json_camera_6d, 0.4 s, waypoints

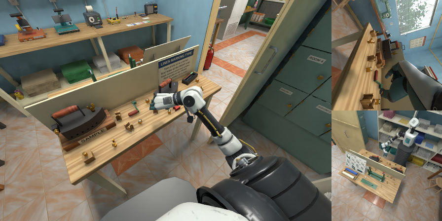R -53 -12 668, -42 15 89, -90 8 -44, 19, tips 15 23 125, 15 70 126, 6 43 74, -10 40 66, -21 39 60. Base. Head -29 47. Camera 613, 1 -66 -75
{"arm": {"position": [-0.053, -0.012, 0.668], "rotation": [0.139, 0.985, -0.103, -0.895, 0.081, -0.438], "gripper": 0.019, "thumb": [0.015, 0.023, 0.125], "index": [0.015, 0.070, 0.126], "middle": [0.006, 0.043, 0.074], "ring": [-0.010, 0.040, 0.066], "little": [-0.021, 0.039, 0.060]}, "base": [0.000, 0.000, 0.000], "head": [-0.498, 0.822]}

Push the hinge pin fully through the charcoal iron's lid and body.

{"arm": {"position": [-0.079, 0.053, 0.623], "rotation": [0.436, 0.866, 0.245, -0.705, 0.498, -0.504], "gripper": 0.019, "thumb": [0.015, 0.023, 0.125], "index": [0.015, 0.071, 0.126], "middle": [0.006, 0.043, 0.073], "ring": [-0.010, 0.040, 0.066], "little": [-0.021, 0.039, 0.060]}, "base": [0.000, 0.000, 0.000], "head": [-0.498, 0.822]}
